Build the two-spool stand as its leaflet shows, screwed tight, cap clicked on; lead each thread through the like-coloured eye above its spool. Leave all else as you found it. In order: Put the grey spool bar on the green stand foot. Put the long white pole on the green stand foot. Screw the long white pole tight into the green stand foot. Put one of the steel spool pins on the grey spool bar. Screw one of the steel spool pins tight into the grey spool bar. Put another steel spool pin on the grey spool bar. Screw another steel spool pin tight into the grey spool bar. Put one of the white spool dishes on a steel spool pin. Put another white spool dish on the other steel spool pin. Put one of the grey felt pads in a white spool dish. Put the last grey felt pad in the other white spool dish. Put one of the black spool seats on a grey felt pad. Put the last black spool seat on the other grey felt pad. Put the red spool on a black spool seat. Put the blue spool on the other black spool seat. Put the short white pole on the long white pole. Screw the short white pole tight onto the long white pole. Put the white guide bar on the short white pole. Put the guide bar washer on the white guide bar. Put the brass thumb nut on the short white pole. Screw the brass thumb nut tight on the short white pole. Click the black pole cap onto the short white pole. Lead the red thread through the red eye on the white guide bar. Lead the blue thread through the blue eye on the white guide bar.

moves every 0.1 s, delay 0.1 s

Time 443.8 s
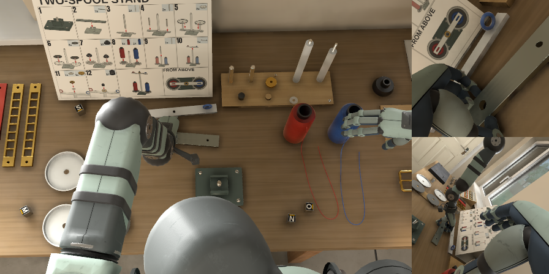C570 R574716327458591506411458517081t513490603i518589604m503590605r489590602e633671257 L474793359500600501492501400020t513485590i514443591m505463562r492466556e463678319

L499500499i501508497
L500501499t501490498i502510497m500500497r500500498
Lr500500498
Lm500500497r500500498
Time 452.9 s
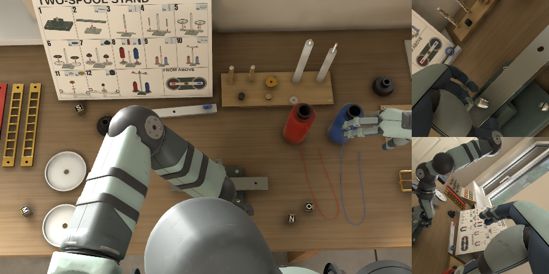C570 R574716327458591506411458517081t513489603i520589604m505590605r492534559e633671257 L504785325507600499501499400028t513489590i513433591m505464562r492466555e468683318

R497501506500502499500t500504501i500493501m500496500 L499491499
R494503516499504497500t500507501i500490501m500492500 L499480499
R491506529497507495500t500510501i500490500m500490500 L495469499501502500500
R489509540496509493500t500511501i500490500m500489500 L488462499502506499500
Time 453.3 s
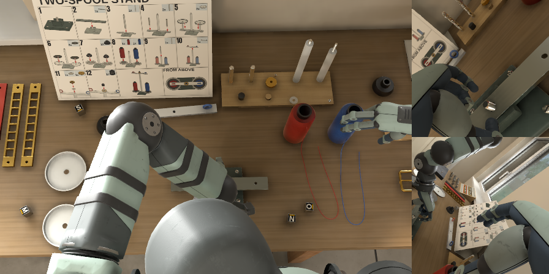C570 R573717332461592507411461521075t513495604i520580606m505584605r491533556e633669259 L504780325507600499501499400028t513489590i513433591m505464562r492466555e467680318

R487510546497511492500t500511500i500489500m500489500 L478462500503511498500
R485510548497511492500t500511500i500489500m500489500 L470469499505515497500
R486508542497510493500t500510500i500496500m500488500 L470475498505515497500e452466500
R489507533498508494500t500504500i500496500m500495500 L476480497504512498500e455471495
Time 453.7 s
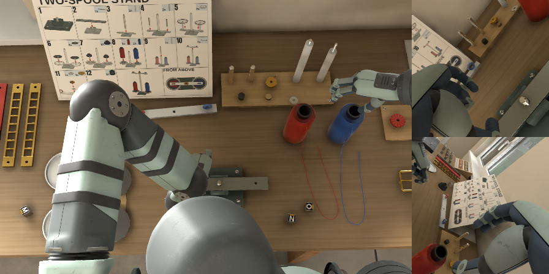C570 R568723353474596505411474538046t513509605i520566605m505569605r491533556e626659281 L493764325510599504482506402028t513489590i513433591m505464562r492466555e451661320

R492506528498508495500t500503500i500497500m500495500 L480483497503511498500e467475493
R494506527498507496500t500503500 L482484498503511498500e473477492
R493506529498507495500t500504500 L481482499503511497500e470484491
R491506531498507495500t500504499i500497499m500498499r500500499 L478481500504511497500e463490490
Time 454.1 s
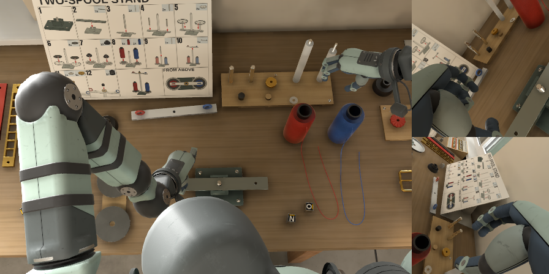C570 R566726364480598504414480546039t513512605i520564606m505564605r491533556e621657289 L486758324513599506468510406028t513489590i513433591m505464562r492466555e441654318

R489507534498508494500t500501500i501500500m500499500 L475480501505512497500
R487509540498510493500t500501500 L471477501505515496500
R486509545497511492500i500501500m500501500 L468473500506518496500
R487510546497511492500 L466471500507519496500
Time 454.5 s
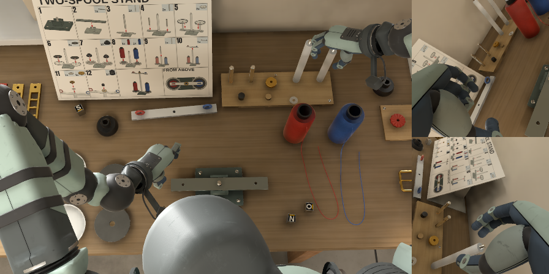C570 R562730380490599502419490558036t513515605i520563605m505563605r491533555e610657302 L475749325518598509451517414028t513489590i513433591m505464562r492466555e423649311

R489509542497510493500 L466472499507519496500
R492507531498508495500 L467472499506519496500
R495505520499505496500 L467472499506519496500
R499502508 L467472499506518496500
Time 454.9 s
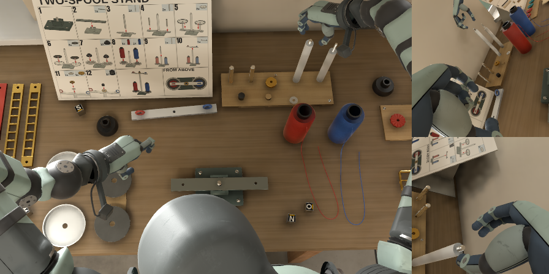C570 R557733396499600499427500568036t513515605i520563605m505564605r491533555e592660315 L460737325526596513431528433028t513489590i513433591m505464562r492466555e408638296

R501500501500501499500 L467472499506518497500
L467471499506519497500
L467472499506519497500
R500499499 L467474499505518497500
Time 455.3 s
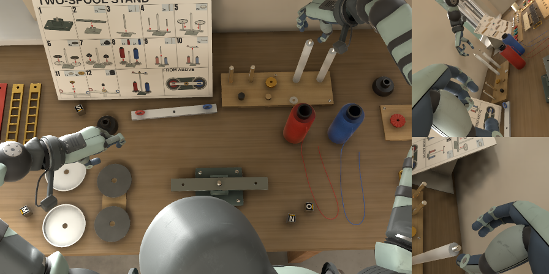C570 R558734398500600498428502569036t513515605i520563605m505564605r491533555e588661317 L444723325535593514416538460028t513489590i513433591m505464562r492466555e402629283

L470476499504516497500
L478482499503512498500
L486488499502508498500
L494494499501504499500
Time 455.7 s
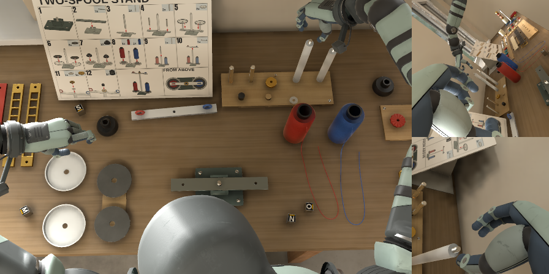C570 R557734398501600498428502569036t513515605i520563605m505564605r491533555e588661317 L434716325540591511412541477028t513489590i513433591m505464562r492466555e400629279

hold
L502499499
hold
hold
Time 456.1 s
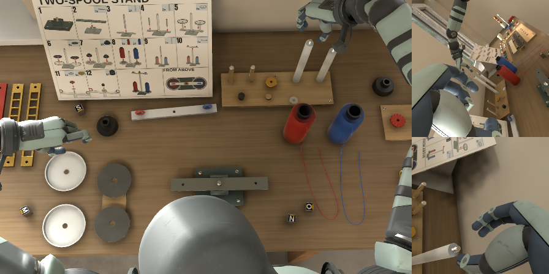C570 R557734398501600498428502569036t513515605i520563605m505564605r491533555e588661317 L434715325541591511412542479028t513489590i513433591m505464562r492466555e399630278

hold
R502499498 L502499498
L503499498
hold
R501500498
hold
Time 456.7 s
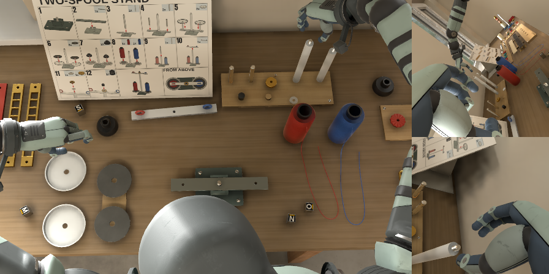C570 R558734398501600498428502569036t513515605i520563605m505564605r491533555e588661317 L434715325541591511412542479028t513489590i513433591m505464562r492466555e399630278

hold
R500504498
R500511498
R501516498
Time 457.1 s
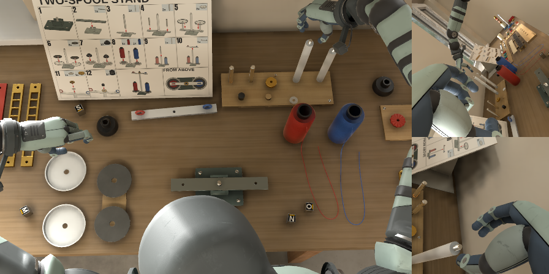C570 R558735398501600498428502569036t513515605i520563605m505564605r491533555e588661317 L434715325541591511412542479028t513489590i513433591m505464562r492466555e399630278

R501518498
R501519498
R501519498
R501519498
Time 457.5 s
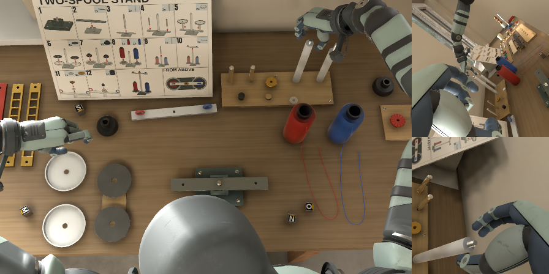C570 R558744398501600498428502569036t513515605i520563605m505564605r491533555e587667318 L434715325541591511412542479028t513489590i513433591m505464562r492466555e399630278

R500519498
R500519498
R500519498
R501518498
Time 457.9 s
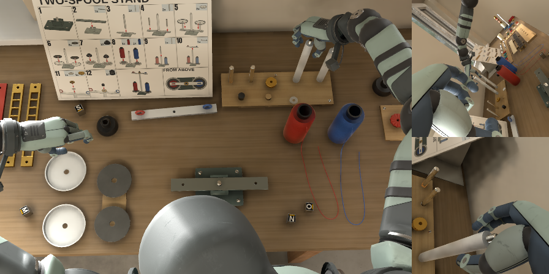C570 R558751397501600498427502569036t513515605i520563605m505564605r491533555e585671319 L434715325541591511412542479028t513489590i513433591m505464562r492466555e399630278

R501516498
R501511498
hold
hold
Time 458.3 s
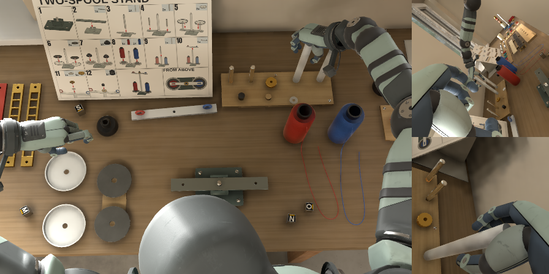C570 R558758397501600498428502569036t513515605i520563605m505564605r491533555e583676319 L434715325541591511412542479028t513489590i513433591m505464562r492466555e399630278

hold
Rt500504500i500497500m500497500
Rt500505500i500496500m500496500
Rt500505500i500496500m500496500
Rt500505500i500496500m500496500
Rt500504500i500496500m500496500
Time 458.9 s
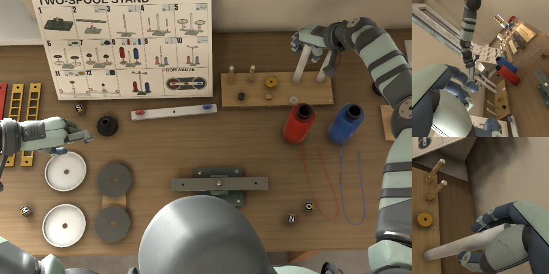C570 R558758397501600498428502569029t513519605i520560605m505561605r491533555e583677319 L434715325541591511412542479028t513489590i513433591m505464562r492466555e399630278

Rt500505500i500496501m500496501
Rt500504499i500496500m500496500
Rt500504500i500495500m500495500
Rt500504500i500494500m500495500
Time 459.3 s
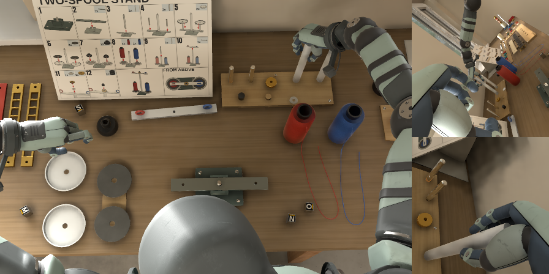C570 R558758397501600498428502569019t513524605i520555606m505556605r491533555e583677319 L434715325541591511412542479028t513489590i513433591m505464562r492466555e399630278

Ri500495500m500495500
Rt500499500i500500499m500495500
Rt500505499i500497499m500499499
Rt501511496i499495498m500497498r500501498
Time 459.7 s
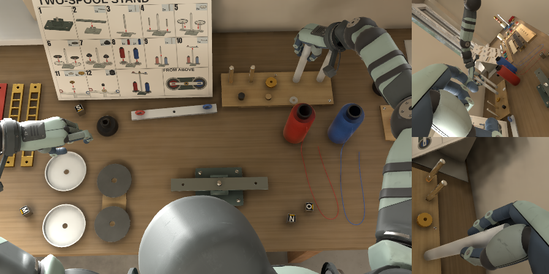C570 R558757397500600498428502569015t513524605i520552605m505551606r491533555e583677319 L434715325541591511412542479028t513489590i513433591m505464562r492466555e399630278

Rt501513496r500500497
hold
Ri499494498m500495498r500500498
Rr500500498
Rr500500498
Rt501511497r500500498
Rr500500498
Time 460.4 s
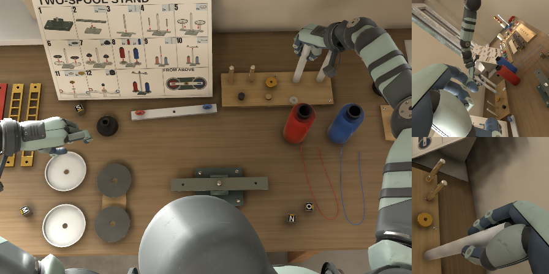C570 R558758397500600498428502569012t513527604i520551605m505552605r491534551e583677319 L434715325541591511412542479028t513489590i513433591m505464562r492466555e399630278

Rt501512497r500501498
Rr500501498
Rt501512496i499493498
Rt501513496m500494498r500501499
Rr500501499
hold
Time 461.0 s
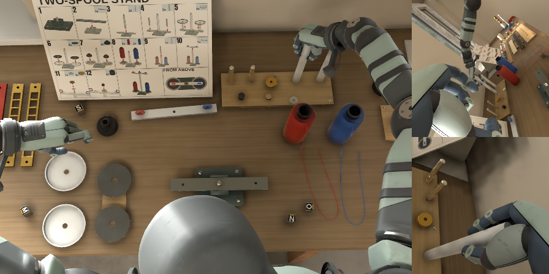C570 R558758397500600498428502569012t513527604i521551605m505552605r491535548e583677319 L434715325541591511412542479028t513489590i513433591m505464562r492466555e399630278

R500493498
R500484498
R497477494500498500500t501514496m499493497r500501500
R491476485500494500500e513484497
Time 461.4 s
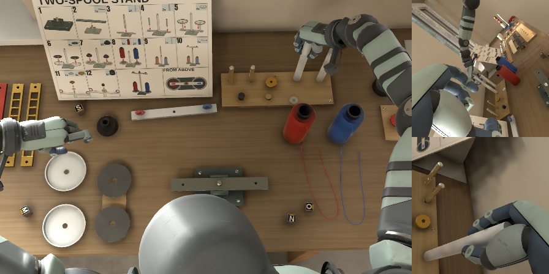C570 R557752397500600498427502568012t513527604i521551605m506552605r491536547e586672318 L434715325541591511412542479028t513489590i513433591m505464562r492466555e399630278

R483482473500490500500i498492498e517483493
R475488463500486500500t502514495
R471493456500483500500
R470494455500482501500
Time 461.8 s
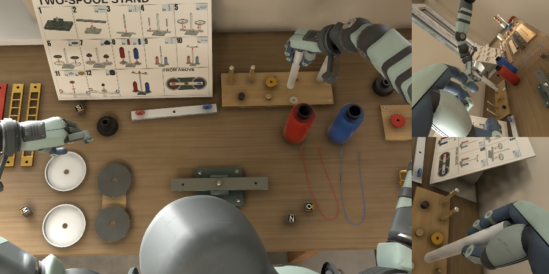C570 R549747385501600498417502556012t513527605i520551606m505552605r491537547e592666316 L434715325541591511412542479028t513489590i513433591m505464562r492466555e399630278

R469494454500482501500
R469494455500482500500
R469494455500482500500
R469494455499482500500e499495500
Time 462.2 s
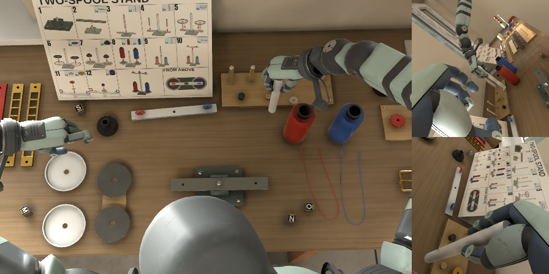C570 R536745366501600499405501532012t513527604i520551606m505551605r491537547e596660313 L434715325541591511412542479028t513489590i513433591m505464562r492466555e399630278

R469494455499482500500e497495501
R470495455500483500500
R470494455500483501500
R469494455500482501500
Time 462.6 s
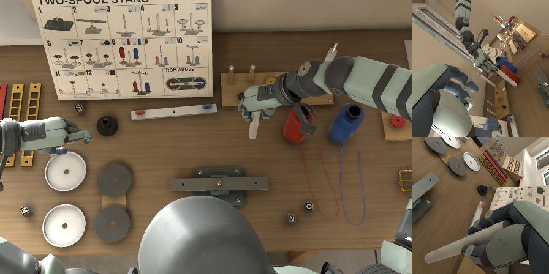C570 R521743345501600499400501504012t513527604i520551606m505551605r491537547e594655313 L434715325541591511412542479028t513489590i513433591m505464562r492466555e399630278

R470494455499482500500
R470494456500482500500
R473496460500485500500
R479500468500488500500e484503507 L501499499
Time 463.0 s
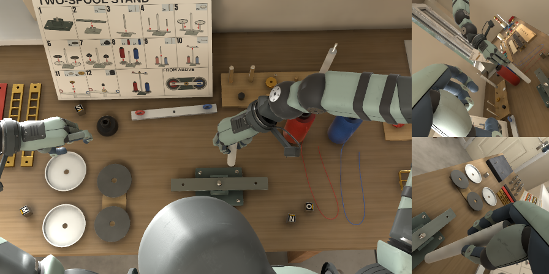C570 R510741329501600499402501481012t513527604i520551606m505551605r491537547e589653315 L434715325541591511412542479028t513489590i513433591m505464562r492466555e399630278

R488506479499492501500e489508506
R496512490499496501500e493510505
R500511497
hold
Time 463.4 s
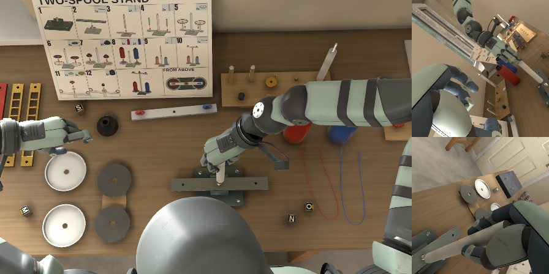C570 R505744322501600498404500472012t513527604i520551606m505551605r491537547e584654318 L434715325541591511412542479028t513489590i513433591m505464562r492466555e399630278

hold
R501499499
hold
hold
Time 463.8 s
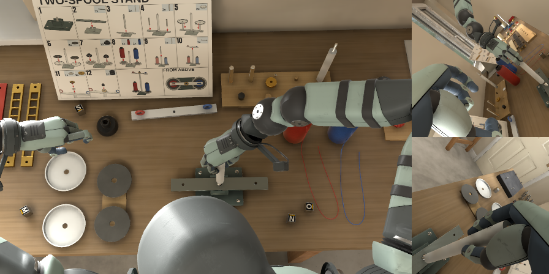C570 R505745322501600499404500472012t513527604i520551606m505551605r491537547e583655318 L434715325541591511412542479028t513489590i513433591m505464562r492466555e399630278

Rt500513496
R502499500
hold
R501499500
hold
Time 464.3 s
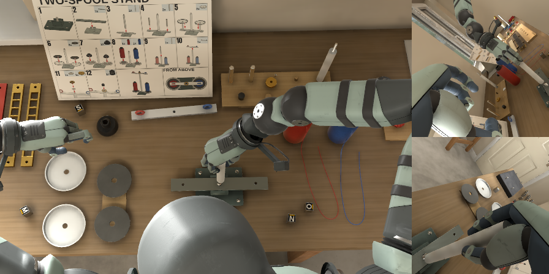C570 R505745322501600498404500472012t513527604i520551606m505551605r491537547e583655318 L434715325541591511412542479028t513489590i513433591m505464562r492466555e399630278

hold
R501501499499500500500
R501502499498500501500
R501502499497500501500
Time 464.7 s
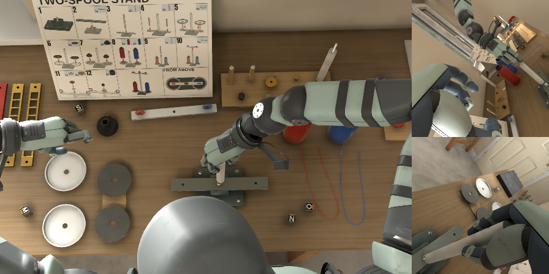C570 R505746323501600498404500472012t513527604i520551606m505551605r491537547e583656318 L434715325541591511412542479028t513489590i513433591m505464562r492466555e399630278

R501501499498500501500
hold
hold
Rt502514496
hold
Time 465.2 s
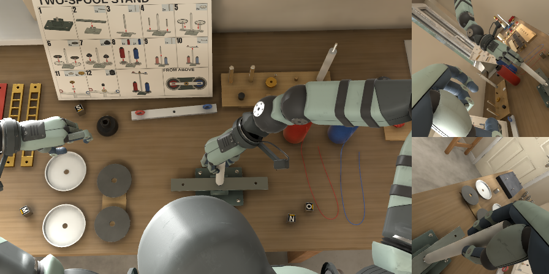C570 R505746322499600495404498472012t512527604i520551606m505551605r491537547e583657318 L434715325541591511412542479028t513489590i513433591m505464562r492466555e399630278

hold
hold
hold
R501499498
R501500498
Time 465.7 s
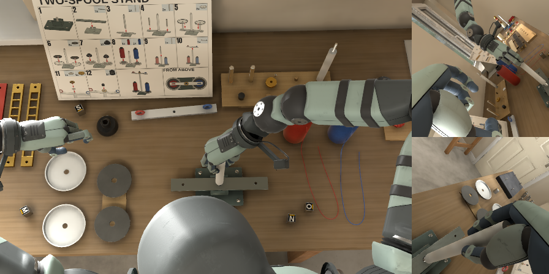C570 R505746322499600495404498472012t513527605i520551606m505551605r491537547e583657318 L434715325541591511412542479028t513489590i513433591m505464562r492466555e399630278

R501501498
R501502499
R501502499
R501502499
